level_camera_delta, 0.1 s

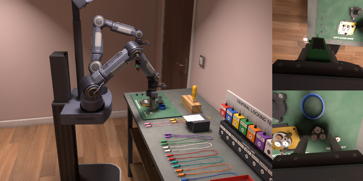R 122 783 1718, 0 100 0, 21 0 -98, 56. L 23 544 2022, 0 100 0, 21 0 -98, 42. Base. Camera 830, 0 36 93, 100 -1 0

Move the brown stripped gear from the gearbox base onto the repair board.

R495482532500500500467 L500499500500500500490 B500500500
